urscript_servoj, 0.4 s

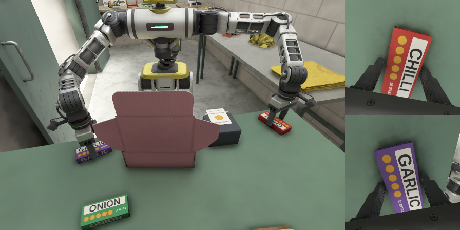R joints 54 33 -51 75 57 -98 91, 524 -243 28, 0 0 -100, -88 -48 0, 62. L joints 94 84 -116 92 -90 68 -143, 367 497 28, 0 0 -100, 47 -88 0, 65. Torso joints 376. Base. Camera 968 77 537, -78 -3 -62, -2 100 -2
servoj([0.9466, 0.5745, -0.8868, 1.3131, 0.9956, -1.7039, 1.5925]) # right
rq_move(111) # right
servoj([1.6442, 1.4633, -2.0269, 1.6124, -1.5794, 1.1913, -2.4984]) # left
rq_move(105) # left
set_torso([0.376])
set_base([0.000, 0.000, 0.0000])

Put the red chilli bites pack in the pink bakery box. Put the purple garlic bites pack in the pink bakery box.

servoj([0.9309, 0.5706, -0.8904, 1.3006, 0.9850, -1.6789, 1.5854]) # right
rq_move(118) # right
servoj([1.6183, 1.4503, -2.0359, 1.5992, -1.5777, 1.1534, -2.4985]) # left
rq_move(118) # left
set_base([0.000, 0.000, 0.0004])
